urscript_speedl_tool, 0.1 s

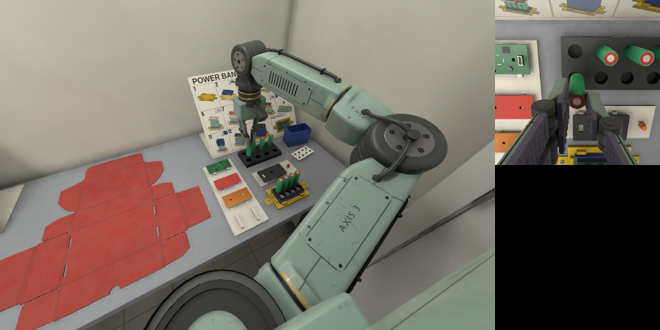R 6 373 490, 0 100 1, 89 -1 46, 16. Base. Head -22 46. Camera 489, 0 72 70, 100 0 0

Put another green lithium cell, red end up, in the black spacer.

speedl(in_tool([-0.225, 0.014, -0.070, 0.00, 0.00, 0.00]), a=5)
rq_move(232)
set_base([0.000, 0.000, 0.00])
set_head([0.00, 0.00])
